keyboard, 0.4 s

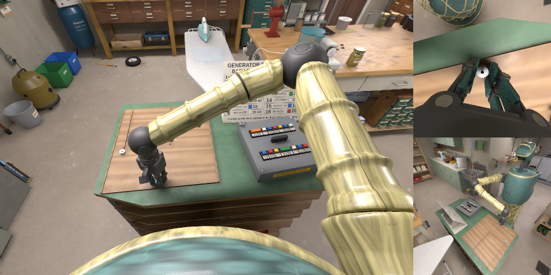R -188 655 368, 0 100 0, -91 0 41, 23. Base. Head -1 48. Camera 1567, 0 74 67, 100 0 0

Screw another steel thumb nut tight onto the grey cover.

> d2 r15 x11
